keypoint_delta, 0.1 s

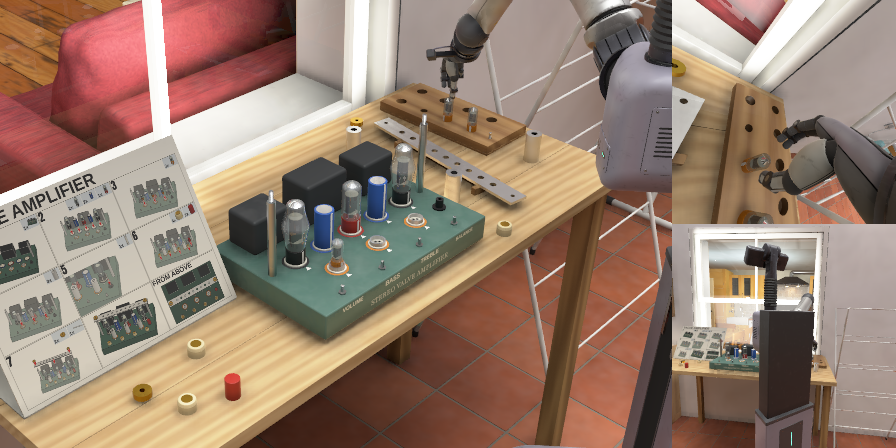R 271 977 2087, 0 100 0, -12 0 99, 43, tips 13 11 104, 19 67 105, 6 67 105, -8 34 55. Base. Camera 1080, 1 54 84, 100 -2 0

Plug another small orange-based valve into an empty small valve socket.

R499513500499500509501500491t500504500i500496500m500496500r500500500 B500500500
